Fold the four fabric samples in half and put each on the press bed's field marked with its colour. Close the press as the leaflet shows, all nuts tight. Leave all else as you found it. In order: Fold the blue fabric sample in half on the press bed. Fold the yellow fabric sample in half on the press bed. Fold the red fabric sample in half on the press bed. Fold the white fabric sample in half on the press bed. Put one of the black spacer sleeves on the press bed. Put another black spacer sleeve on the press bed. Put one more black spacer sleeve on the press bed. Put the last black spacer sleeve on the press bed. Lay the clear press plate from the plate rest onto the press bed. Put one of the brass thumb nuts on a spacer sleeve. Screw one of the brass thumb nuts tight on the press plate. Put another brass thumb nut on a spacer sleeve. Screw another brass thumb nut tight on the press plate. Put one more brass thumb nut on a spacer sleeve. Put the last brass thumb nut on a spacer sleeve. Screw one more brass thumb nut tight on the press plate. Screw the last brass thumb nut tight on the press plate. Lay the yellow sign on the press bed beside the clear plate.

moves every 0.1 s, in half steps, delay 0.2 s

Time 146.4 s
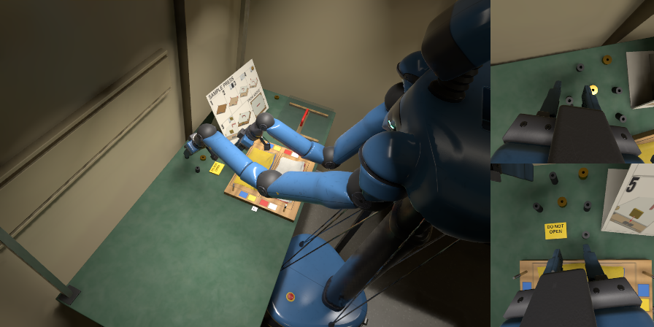C549 R504747485455588513527500596042e603721458 L453747479466587536572500570042e532698403

B520502490
B516502492
B511502494
B506501497
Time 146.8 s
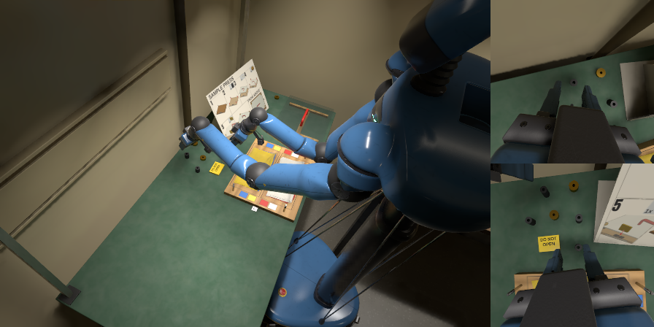C549 R498747493455588514530500595042e597721462 L448747489467587537574500567042e524698409

hold
hold
hold
hold
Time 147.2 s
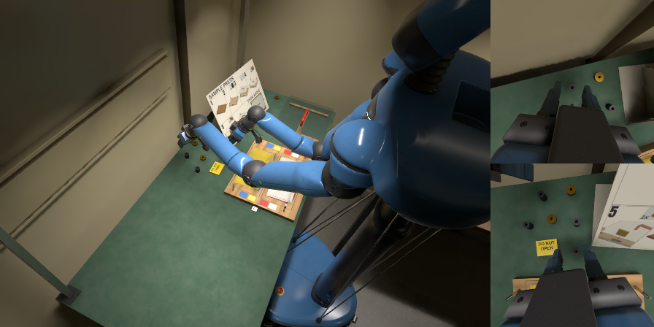C549 R498747494455588514531500595042e596721463 L447747489467587537574500567042e522698410

hold
R498512501 L499512503
R499524503 L501522504
R502538503 L501536509
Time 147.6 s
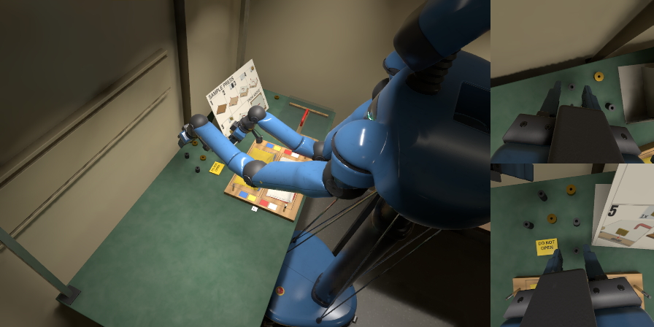C549 R498748494455588514531500595042e596722463 L447748490467587537574500567042e523698411

R502550506500502500500 L501548509
R502556506 L500552507500502500500
R499558503 L499554506
R500558500 L499556503
